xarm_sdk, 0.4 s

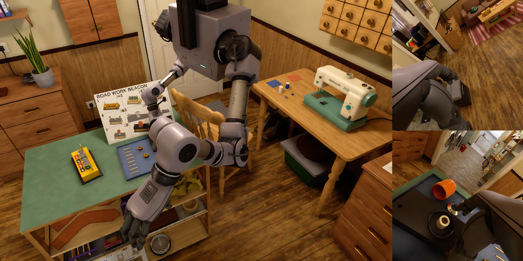R 154 -239 80, 0 0 -100, 27 96 0, 96, tips 15 -10 124, 26 103 125, 5 103 125, -11 40 66, -27 37 60. L 592 424 470, 0 0 -100, -100 0 0, 96, tips 15 12 123, 26 -105 124, 5 -106 125, -16 -106 122, -40 -102 103. Base. Camera 708 785 1050, -47 -60 -65, -76 65 -5
right.set_servo_cartesian([154.4, -239.2, 80.3, 179.9, -0.1, 164.1])
right.set_gripper_position(850)
right.move_thumb(14.6, -9.8, 123.7)
right.move_index(25.7, 103.3, 125.2)
right.move_middle(5.0, 103.4, 125.4)
right.move_ring(-11.3, 40.3, 65.6)
right.move_little(-27.0, 37.4, 59.5)
left.set_servo_cartesian([592.2, 424.4, 469.9, -180.0, 0.0, -90.0])
left.set_gripper_position(850)
left.move_thumb(15.0, 12.0, 123.1)
left.move_index(25.9, -105.4, 124.4)
left.move_middle(5.0, -106.2, 125.3)
left.move_ring(-16.1, -106.3, 121.7)
left.move_little(-39.7, -102.0, 103.2)
base.move(0.0, 0.0, 0.0)

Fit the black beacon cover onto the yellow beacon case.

right.set_servo_cartesian([138.2, -220.0, 79.9, 179.9, -0.1, 164.1])
right.move_thumb(14.8, -9.9, 124.4)
right.move_index(25.4, 103.5, 125.3)
right.move_middle(5.0, 103.6, 125.4)
right.move_ring(-11.5, 40.2, 65.7)
right.move_little(-27.3, 37.3, 59.0)
left.set_servo_cartesian([592.2, 424.5, 470.0, -180.0, 0.0, -90.0])
base.move(0.0, 0.1, 0.0)
